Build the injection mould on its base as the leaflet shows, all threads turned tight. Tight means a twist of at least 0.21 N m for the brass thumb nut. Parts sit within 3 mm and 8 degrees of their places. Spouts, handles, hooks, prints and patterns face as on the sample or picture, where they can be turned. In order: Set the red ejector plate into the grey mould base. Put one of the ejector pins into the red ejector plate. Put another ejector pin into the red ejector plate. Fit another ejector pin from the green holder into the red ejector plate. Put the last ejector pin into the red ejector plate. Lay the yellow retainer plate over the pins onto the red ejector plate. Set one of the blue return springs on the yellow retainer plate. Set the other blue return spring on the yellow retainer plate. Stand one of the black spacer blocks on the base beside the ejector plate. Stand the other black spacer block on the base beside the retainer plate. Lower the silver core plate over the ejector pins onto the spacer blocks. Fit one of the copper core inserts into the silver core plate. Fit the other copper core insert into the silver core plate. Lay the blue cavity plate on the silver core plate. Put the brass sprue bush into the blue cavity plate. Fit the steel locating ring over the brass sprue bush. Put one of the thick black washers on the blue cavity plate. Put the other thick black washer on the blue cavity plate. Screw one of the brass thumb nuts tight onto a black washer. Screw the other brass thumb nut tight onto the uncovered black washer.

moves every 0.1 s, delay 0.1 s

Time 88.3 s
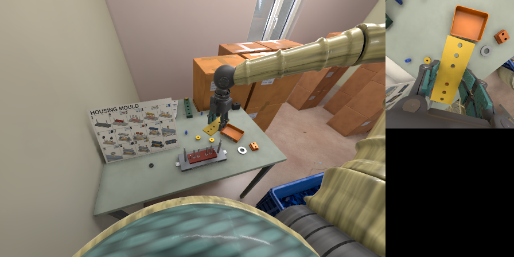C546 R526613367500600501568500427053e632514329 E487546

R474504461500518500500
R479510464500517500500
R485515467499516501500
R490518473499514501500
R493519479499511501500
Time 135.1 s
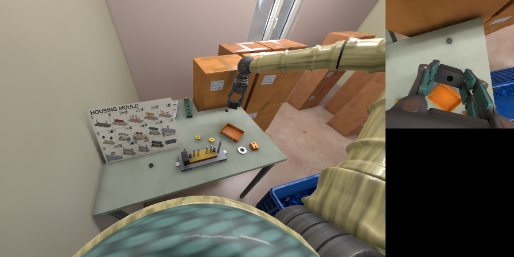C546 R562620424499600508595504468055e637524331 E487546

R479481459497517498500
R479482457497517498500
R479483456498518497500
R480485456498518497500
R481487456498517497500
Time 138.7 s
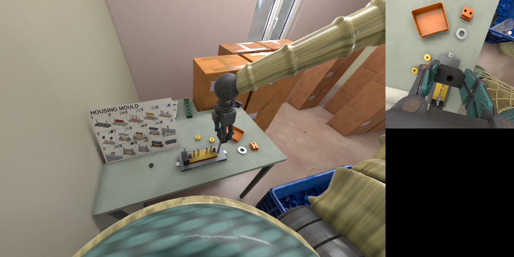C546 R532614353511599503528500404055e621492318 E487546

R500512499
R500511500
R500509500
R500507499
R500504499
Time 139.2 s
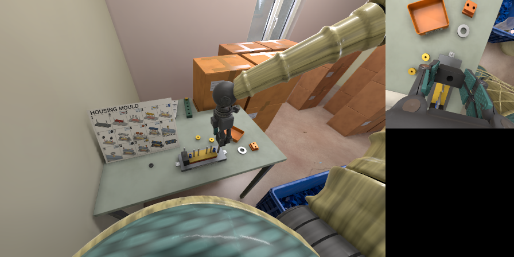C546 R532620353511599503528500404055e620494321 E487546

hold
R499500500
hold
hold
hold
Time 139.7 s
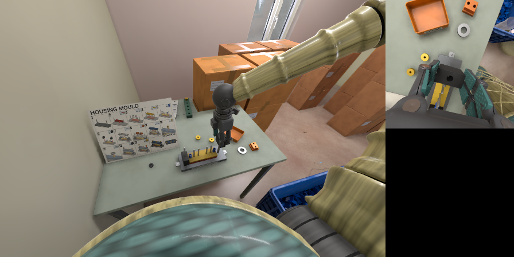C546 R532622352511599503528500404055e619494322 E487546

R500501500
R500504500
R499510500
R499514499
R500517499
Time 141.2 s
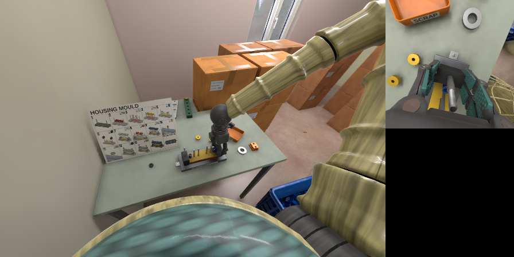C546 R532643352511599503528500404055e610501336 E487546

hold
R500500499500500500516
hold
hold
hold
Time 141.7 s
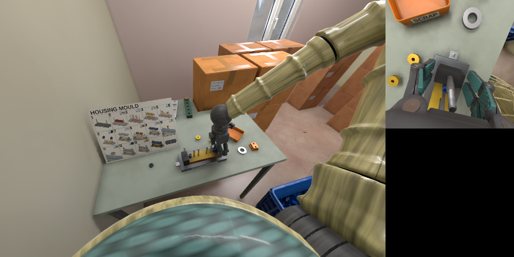C546 R532643352511599503528500404072e610501336 E487546

R499499500
R499495500
R500490501500499500504
R499481502499497500500
R498472504499494500500
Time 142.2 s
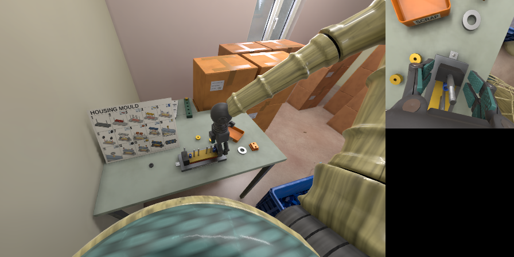C546 R532638353511599503530500405076e612499333 E487546

R495464508499489499500
R492460512498486499500
R487463519498484500500
R484469525498482501500
R480478531497482501500
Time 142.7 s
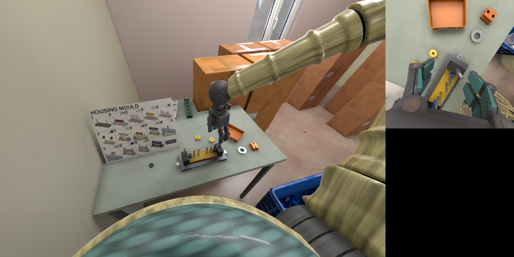C546 R527620360510599503552498414076e617496327 E487546

R476485536498483502500
R473491540498485502500
R472495541498486502500
R471500542499486502500
R470502543500486502500
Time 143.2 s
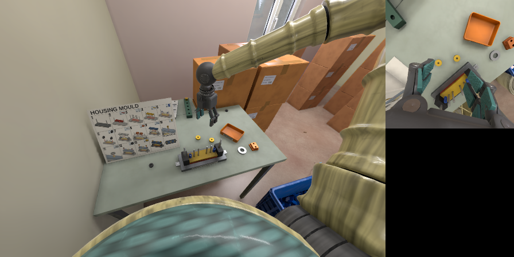C546 R514614380506600501575496434076e610500336 E487546

R469504543500487502500
R469505542499488502500e471514526
R470507542500488502500e470515525
R470508541500488502500e472517524
R471509541500488502500e472520524
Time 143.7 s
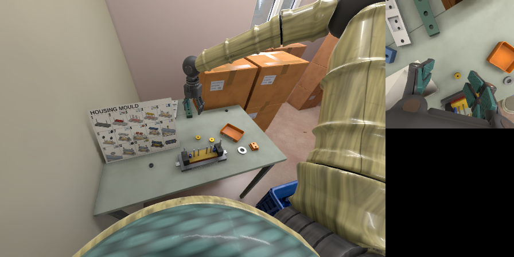C546 R497616403503600500589497454076e594508351 E487546

R470510541500489502500e471521523
R470513541501489502500e469523523
R470515541501489502500e468524522
R471516538501489501500
R472518537501490501500
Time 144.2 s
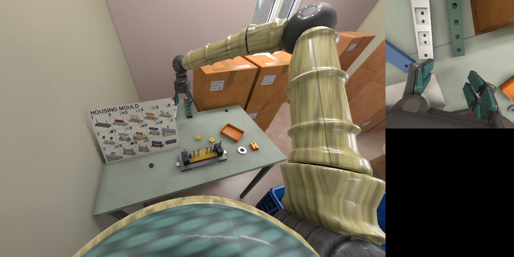C546 R481623426500600499597499475076e577521364 E487546

R472521536501490500500
R473524536501490500500
R473525533501491500500
R476525530501492500500
R480522525502493501500
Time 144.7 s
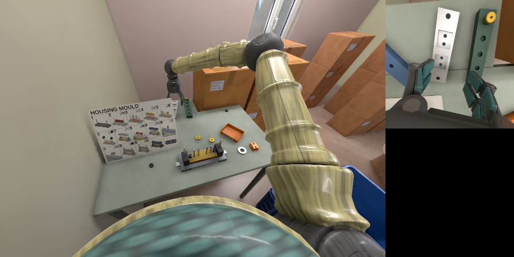C546 R466634445500600498600499493076e557537373 E487546

R485520519502494501500
R490516513501496500500
R494513507
R497509503501499500500
R500506501e498501500
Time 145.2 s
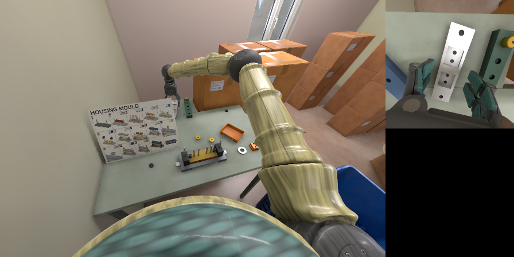C546 R460644452500600499600500501076e546550377 E487546

Re499497499
hold
hold
hold
R500503499
R499507499
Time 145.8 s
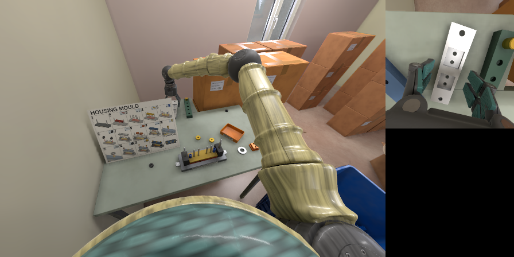C546 R460645453500600500600500502076e545549377 E487546

R499511499
R500513500
R500514500
R500513500
R500510500
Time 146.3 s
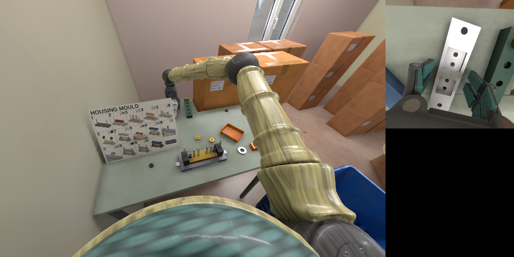C546 R460652452500600499600500502076e544554378 E487546

R500505500
R500502499
hold
hold
hold
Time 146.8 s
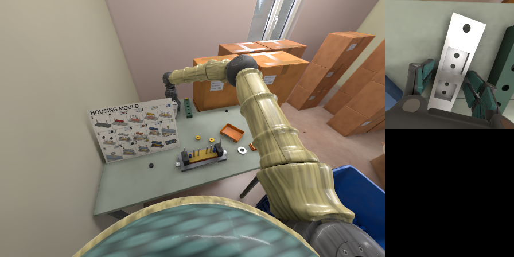C546 R460654452500600499600500502076e544554378 E487546

R500499500500500500471
hold
hold
hold
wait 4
R500496499500501500500
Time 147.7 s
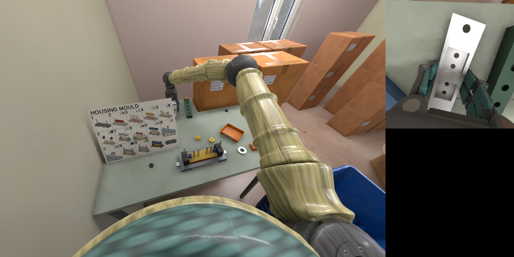C546 R460654452500600499600500502056e544554378 E487546

R502490499500502500500
R505479498500504500500
R509468496501507500500
R513458493501510500500
R516453491500511500500e519467491
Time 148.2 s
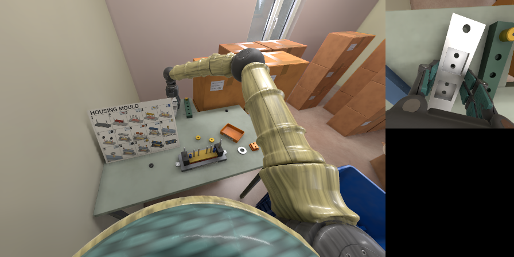C546 R464641451500600501600500491056e550545376 E487546

R518452491499512500500e519466489
R518453490499512500500e520467488
R519452489500512500500
R520453486500512500500
R521454484499511500500
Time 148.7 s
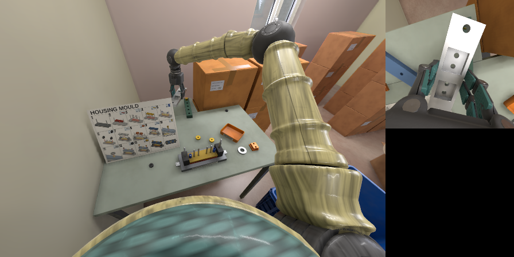C546 R474616445499600501595501468056e563527369 E487546

R520456483499511500500
R520459480499511499500
R521461475499512499500e524470479
R521465470500512500500e526470477
R522469467500512500500e528473476
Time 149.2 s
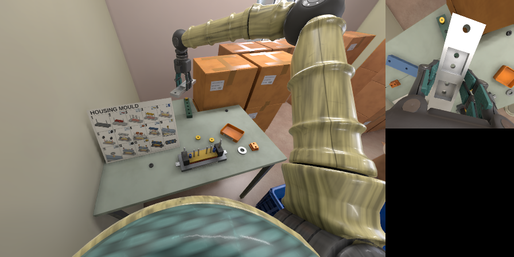C546 R485596434500600500587500450056e574514361 E487546

R521476462499512500500e529476476
R519482459499512500500e528478475
R518488456499512499500
R516493454499512499500
R514500453499512500500
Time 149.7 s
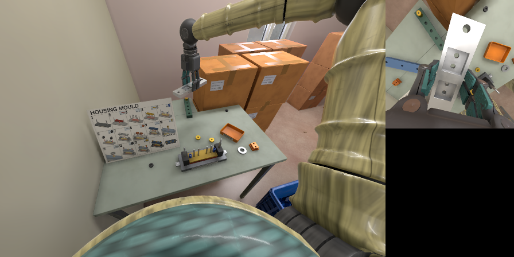C546 R496586410500600500571500430056e593499344 E487546

R513506453499511500500
R511510454499511500500e518488479
R509513455500512500500
R507517455500512499500
R507520456499512499500
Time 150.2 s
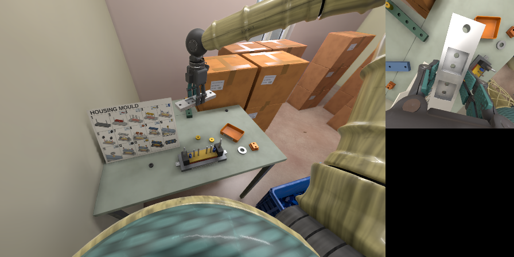C546 R502593385500600501554501416056e603493334 E487546

R505524456499512500500
R504526457499512500500
R503525460499511500500e497491492
R503524464500509500500
R502521470500507500500
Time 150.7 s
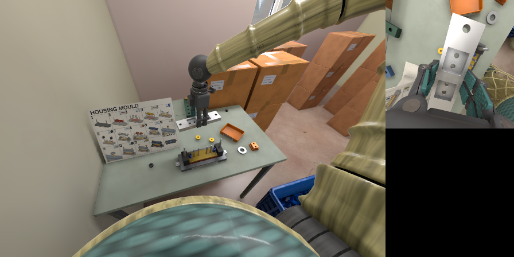C546 R505608363500600500534500406056e603489329 E487546

R502517476500506500500
R501514484499504500500
R500511490499502500500
R500507496
R500504499
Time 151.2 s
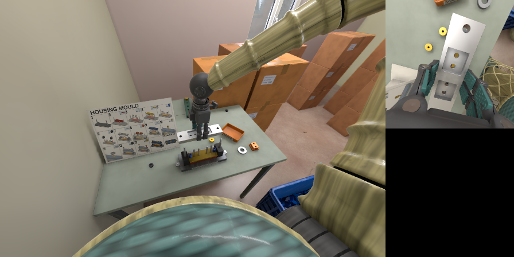C546 R506615355500600500528500404056e600488329 E487546

hold
hold
hold
R501499496
R504499491
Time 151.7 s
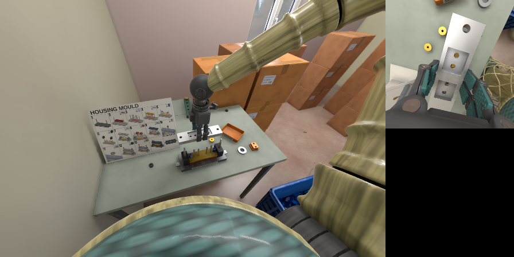C546 R506616354500600499528499404056e600488329 E487546

R507500486
R508502482
R507504483e504497494
R506506488e502498497
R503509493499500500500e498500502
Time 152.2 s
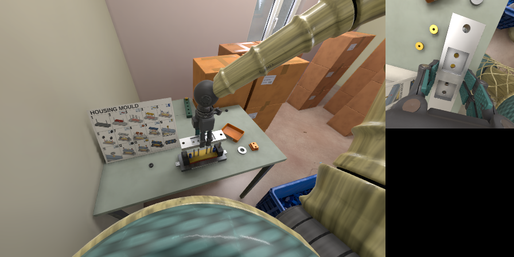C546 R509618347500600500528500404056e602487327 E487546

R501511497
R500513499
R500513500
R500510500
R499507499
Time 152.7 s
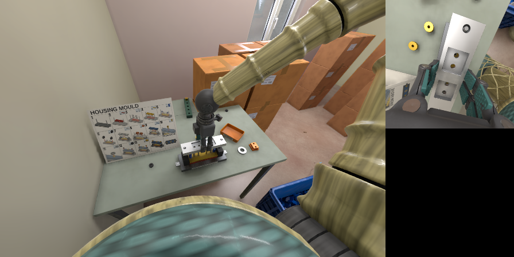C546 R510626346500600499528499404056e599488331 E487546

R499504499
hold
R500500500
hold
hold
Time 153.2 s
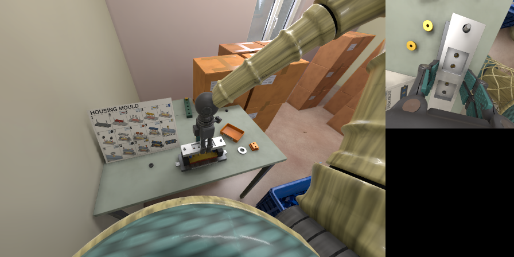C546 R510628346500600499528499404056e598489332 E487546

hold
R500500499
R500502499
R500506499
R500510499
R500513500
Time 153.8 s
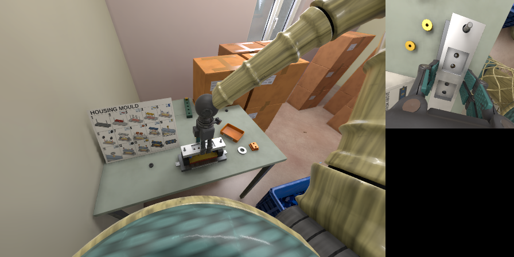C546 R510631346500600499528499404056e596490334 E487546

R500514500
R500511499
R500508499
R500504499
R500501500
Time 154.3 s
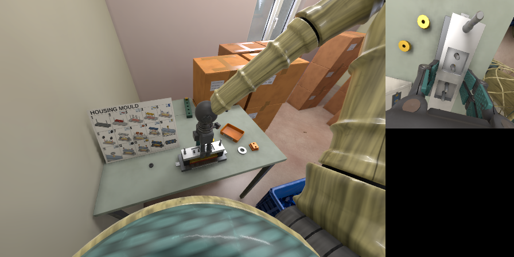C546 R510637346499600499528499404056e593491337 E487546

R500501500
hold
hold
R500502500500500500516
hold
R500501500
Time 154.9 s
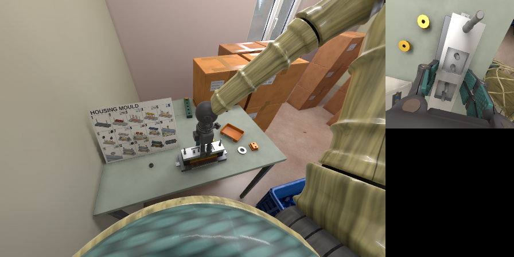C546 R510637346499600499528500404072e593492338 E487546

hold
R499497499
R499493500
R496486503500501500500
R490478508500502500500
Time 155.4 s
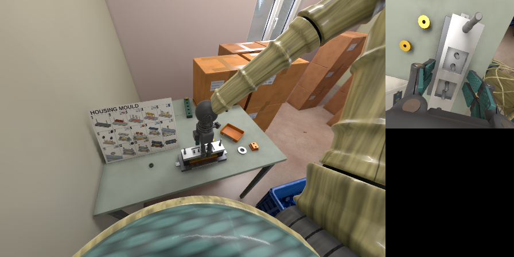C546 R509634347499600499527500404072e594491336 E487546

R484471512500502499479
R477466517500503499500e495491493
R474463520500503500500e493491494
R474461521500503500500e493492495
R474461520500502500500e492493496
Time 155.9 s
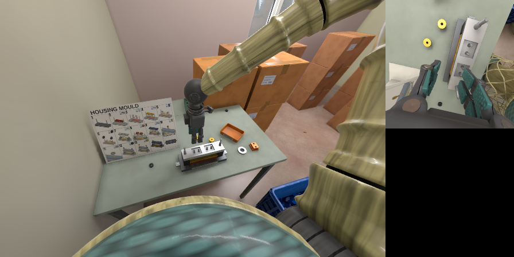C546 R498615356500600499522500403051e592486332 E487546

R473461520500502500500e490493497
R472463520e486494499
R469465522500501500500e482494502
R467469523e477496505
R465473525500501500500e473497508
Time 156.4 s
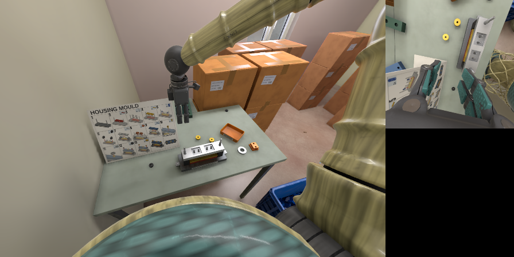C546 R483596366500600499520499402051e586483332 E487546

R462478526501502500500e469499510
R460482528e465501512
R459486528500502500500e463504513
R458489528e461506514
R457493528501502501500e459508514
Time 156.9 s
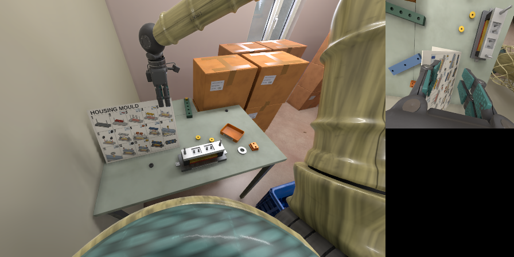C546 R462585381500600499517499401051e568484338 E487546

R456497528501502500500e457510514
R457501527501502500500e457514514
R457505526e457516514
R457509525501502501500e457518514
R456514525e455522514
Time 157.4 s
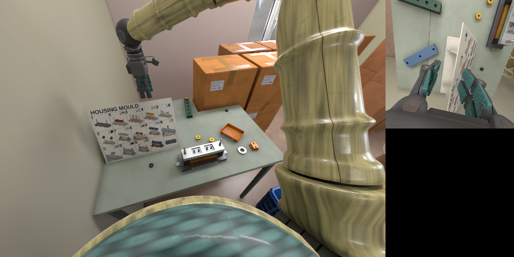C546 R438585396500600499514499401051e544491345 E487546

R458521522501501500500e456525513
R459527520e457528512
R462532517e460529511
R466537513
R470540510
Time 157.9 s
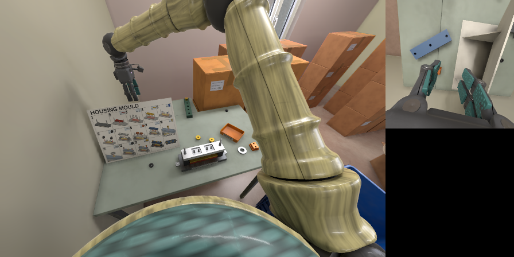C546 R414601407501600499512499401051e515509354 E487546

R473543508501501501500
R475546506
R478547505501501500500e473530505
R481546505501502500500e474529503
R483543504e479529504
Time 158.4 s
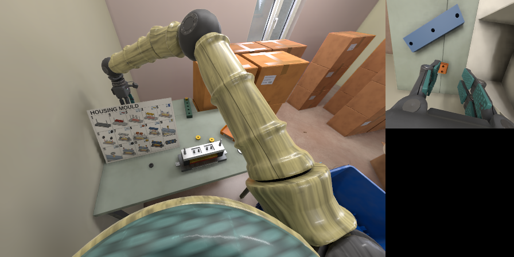C546 R401623410501600499510499401051e503523357 E487546

R487537503501501501500e484525504
R490530503501502501500e489522504
R493524502e496523507
R496519501e500520508
R498514501e500513505
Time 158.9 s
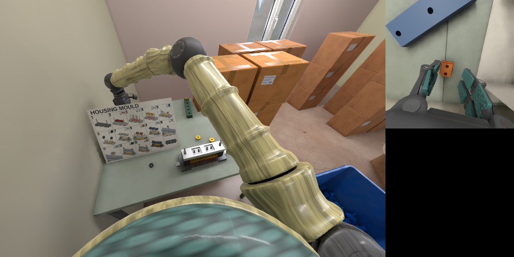C546 R394641411500600499508499400051e495540361 E487546

R500508501
R500504499
hold
hold
hold
R499502501500499500500
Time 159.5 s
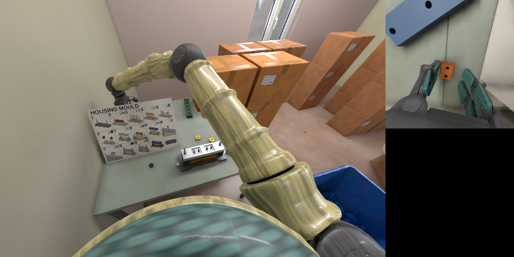C546 R394643412500600500508500400051e494542361 E487546

R498505502500497500500
R498509502500496500500
R498511502500495500500
R497513502500495500500
R498513502500496500500
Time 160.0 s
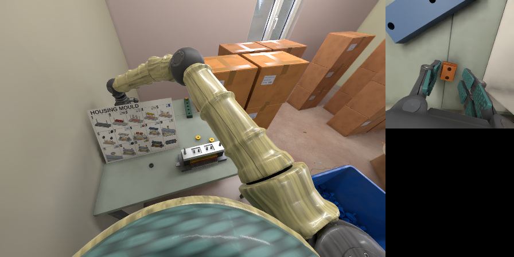C546 R394647413500600499513499401051e493545362 E487546

R499509501
R500505499
R500502499
hold
hold
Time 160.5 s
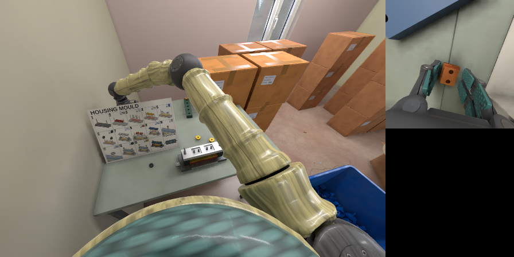C546 R393651413500600499517499401051e492549362 E487546

hold
R500500499500500500471
hold
hold
R500499500
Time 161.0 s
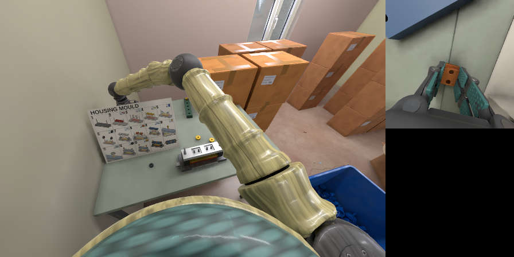C546 R393652413500600499517499401030e492549362 E487546

hold
hold
R501495500
R503489499
R508479498
R513469497500499500500
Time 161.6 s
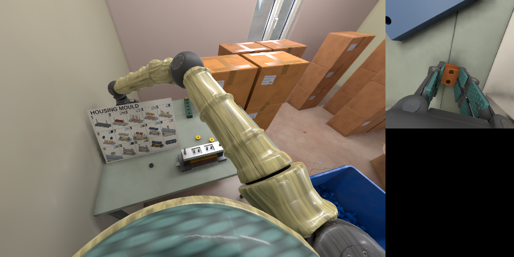C546 R395647412500600499517499401031e495545362 E487546

R519459496e522465498
R523455495500498500500e525462497
R525452495e529463497
R526451494499498499500e530464496
R527452493499497499500e530466495
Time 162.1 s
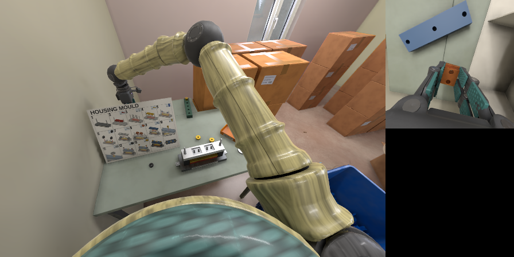C546 R407623410500600500520500402031e509525361 E487546

R526454493500497500500e530467493
R528455492500497500500
R529455490499497499500
R530456489499498499500
R532458487499498500500
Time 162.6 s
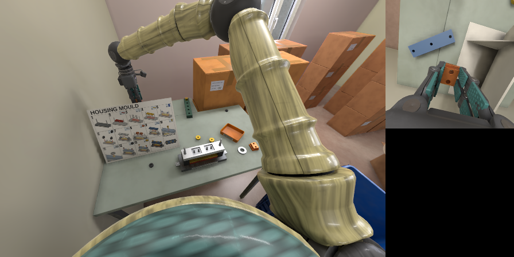C546 R420602406500600500525500403031e524511358 E487546

R534463484499497500500e537473488
R535468482499497499500
R537474479500497499500
R540481475500497500500
R543489472499498500500
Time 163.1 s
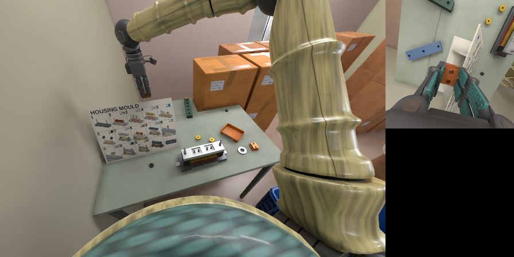C546 R440585396500600500530500405031e545497351 E487546

R543496470499498499500e543485485
R540504469e539488485
R539510468e539492486
R538515469e536495488
R536518470e533497489
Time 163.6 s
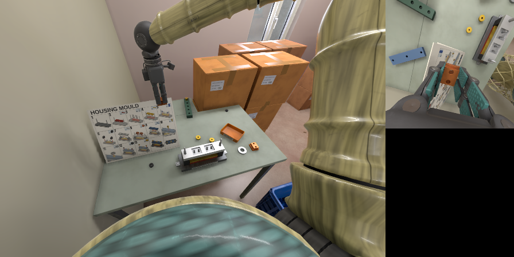C546 R462586380500600500532500405031e568490344 E487546

R534522469499501500500e530498490
R533524469
R533525469499502500500
R532526470
R530527471500502499500
